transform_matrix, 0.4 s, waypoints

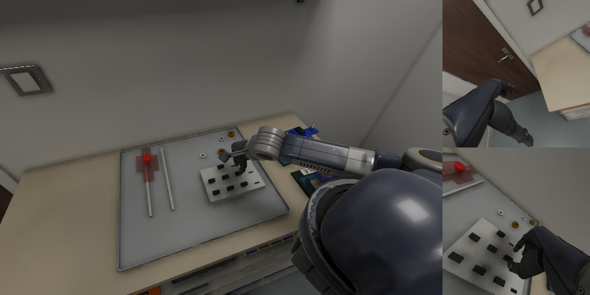R 441 -353 75, 1 0 -100, 97 -26 1, 10, tips 15 29 125, 15 65 125, 7 43 73, -10 40 66, -22 39 60. L 368 451 347, 0 0 -100, -100 0 0, 96, tips 15 12 123, 21 -106 124, 4 -106 125, -13 -107 122, -28 -104 102. Base. Head -34 44. Camera 100 -46 607, 59 -41 -70, -57 -83 0
right matrix: 0.258 0.966 0.007 0.441 0.966 -0.258 -0.003 -0.353 -0.001 0.008 -1.000 0.075; gripper: 0.010; thumb: 0.015 0.029 0.125; index: 0.015 0.065 0.125; middle: 0.007 0.043 0.073; ring: -0.010 0.040 0.066; little: -0.022 0.039 0.060
left matrix: 0.000 -1.000 -0.002 0.368 -1.000 0.000 -0.001 0.451 0.001 0.002 -1.000 0.347; gripper: 0.096; thumb: 0.015 0.012 0.123; index: 0.021 -0.106 0.124; middle: 0.004 -0.106 0.125; ring: -0.013 -0.107 0.122; little: -0.028 -0.104 0.102
base: 0.000 0.000 0.000
head: -0.601 0.768

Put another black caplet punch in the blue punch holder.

right matrix: 0.252 0.968 -0.003 0.440 0.968 -0.252 0.001 -0.354 0.000 -0.003 -1.000 0.052; thumb: 0.015 0.029 0.124; index: 0.015 0.064 0.125; ring: -0.010 0.041 0.065; little: -0.021 0.039 0.060
left matrix: 0.000 -1.000 -0.002 0.368 -1.000 0.000 -0.001 0.451 0.001 0.002 -1.000 0.346
